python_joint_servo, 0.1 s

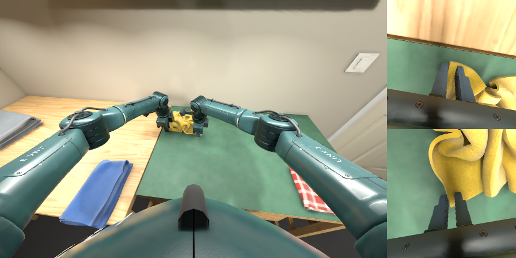R joints 72 0 -89 43 71 -73 -37, 597 -29 794, 14 -2 -99, 98 -14 14, 13. L joints 74 12 -90 40 78 -69 -68, 635 148 794, 14 -1 -99, 98 -14 13, 13. Torso joints 386. Base. Head 0 45. Camera 108 0 1317, 71 0 -71, 0 -100 0
right.servo_j([1.264, 0.007, -1.558, 0.745, 1.237, -1.274, -0.637])
right.gripper.move(0.013)
left.servo_j([1.285, 0.209, -1.563, 0.702, 1.362, -1.207, -1.185])
left.gripper.move(0.013)
torso.move(0.386)
base.move(0.000, 0.000, 0.000)
head.move(0.001, 0.787)

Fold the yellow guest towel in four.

right.servo_j([1.257, 0.028, -1.572, 0.792, 1.201, -1.239, -0.596])
right.gripper.move(0.008)
left.servo_j([1.274, 0.236, -1.568, 0.753, 1.334, -1.157, -1.151])
left.gripper.move(0.006)
head.move(0.002, 0.786)
